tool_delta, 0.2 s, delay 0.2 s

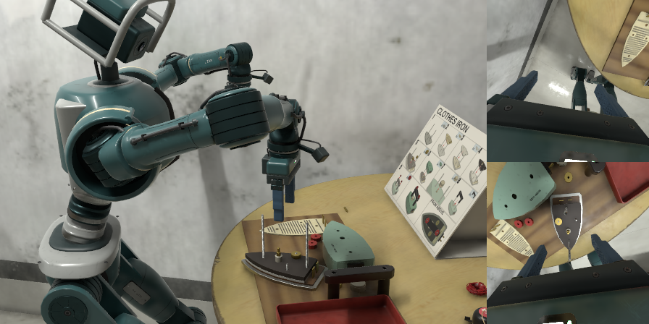R 71 513 1102, 0 100 0, -31 0 -95, 86. L -22 459 1538, 0 100 1, 10 1 -99, 110. Base. Camera 1467, -1 35 94, 100 4 0

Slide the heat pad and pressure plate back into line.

R489500501500500518512 L500500500 B500500500
